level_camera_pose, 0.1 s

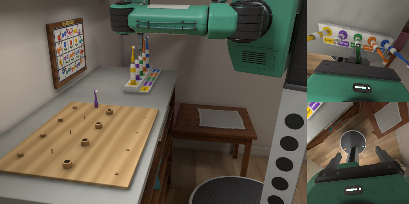R 312 90 1352, 0 100 0, 53 0 85, 110. L -60 249 1354, 0 100 0, 15 0 99, 12. Base. Camera 426, 1 38 93, 100 -2 0
R578522588500600500553500585110 L485562589500600500515500599012 B500500500

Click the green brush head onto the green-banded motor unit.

L485563588500600500515500599000
